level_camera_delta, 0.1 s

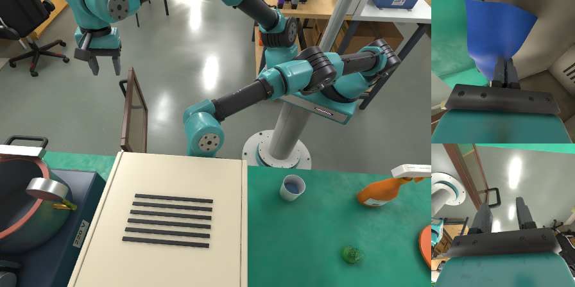R -304 408 535, -12 99 -10, -98 -13 -17, 47. L -56 613 256, -16 90 -40, -14 -42 -90, 3. Camera 1587, 0 83 56, 100 0 0

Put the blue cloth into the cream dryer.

R500500500 L496506474481499501503
